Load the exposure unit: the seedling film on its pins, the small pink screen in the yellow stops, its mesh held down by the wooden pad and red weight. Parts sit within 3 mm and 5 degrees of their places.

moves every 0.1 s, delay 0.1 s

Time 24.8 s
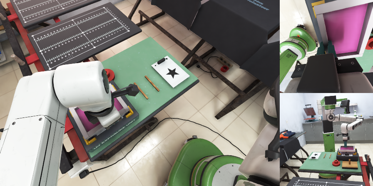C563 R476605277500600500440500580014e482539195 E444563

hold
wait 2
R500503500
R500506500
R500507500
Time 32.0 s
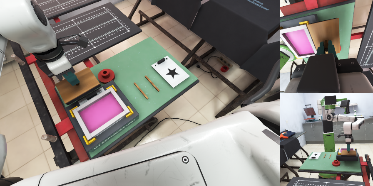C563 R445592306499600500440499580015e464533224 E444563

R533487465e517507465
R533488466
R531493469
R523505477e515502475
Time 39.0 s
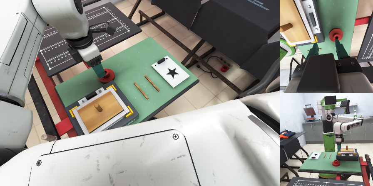C563 R460596329502600501440501580058e459537244 E444563

R497525531499500502500
R498530518
R499533509e503515509
R499529503e503512504
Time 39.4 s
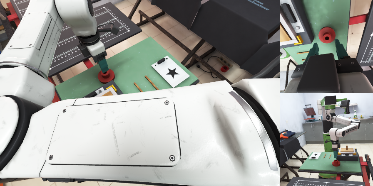C563 R459607336501600500440501580058e460543254 E444563

R500522501
R500513500
hold
hold
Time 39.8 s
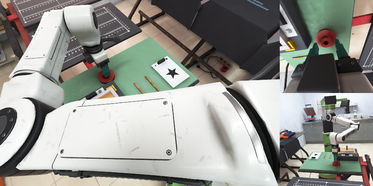C563 R459614337501600500440500580058e460546255 E444563

hold
R501504499
R502508499
R502512500
R501514500500500501481
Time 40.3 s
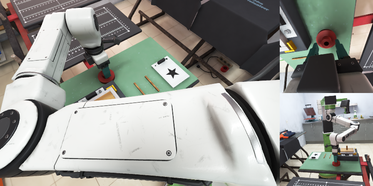C563 R460617336501600500440500580058e461548255 E444563

R500514500
R500511500500500500500
hold
R500501500
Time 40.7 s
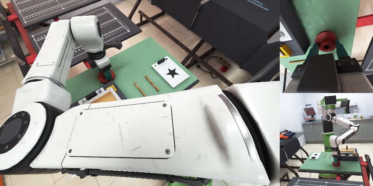C563 R460622336500600500440500580057e462551255 E444563

R500500500500500500460
R500500500500500500460
R500500500500500500462
hold
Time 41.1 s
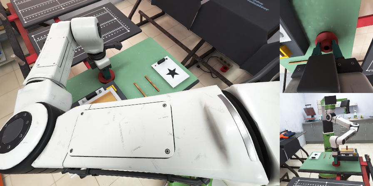C563 R460622336500600500440500580038e462551255 E444563

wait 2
R501494500
R501486500e497491499
R500471498e495483496
R500461494e494478492
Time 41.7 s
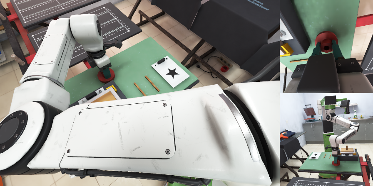C563 R460616336500600500440500580038e461547254 E444563

R501456486e495478484
R502457476e497479475
R503462465e500480465
R504468458e504484457
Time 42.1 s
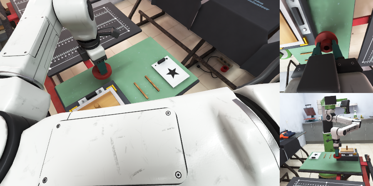C563 R461599326500600500440500580038e460538244 E444563

R504471455e507485456
R504471455e509483457
R505471455e513492455
R505471455e516501458
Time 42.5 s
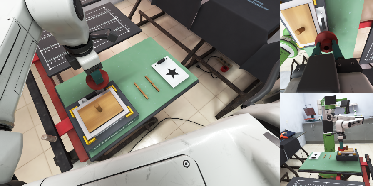C563 R462588307500600500440500580038e464533224 E444563

R504472455e519504458
R504477457
R503494467e517498470
R502512478e514502477
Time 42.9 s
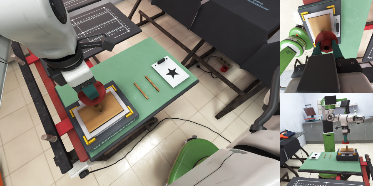C563 R464581288500600500440500580038e472534208 E444563

R501517490e508501487
R500513497e503500494
R500506500e500498499
hold
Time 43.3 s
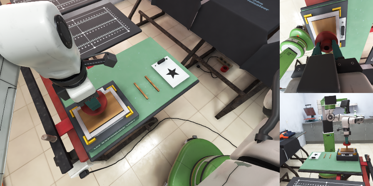C563 R464587286500600500440500580038e474535205 E444563

hold
R500498500
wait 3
R501501500
R501504500
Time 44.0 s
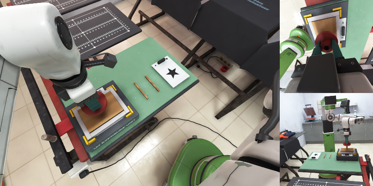C563 R464587286500600500440500580038e474535205 E444563

R500506500
R500506500
R500507500
R501510500
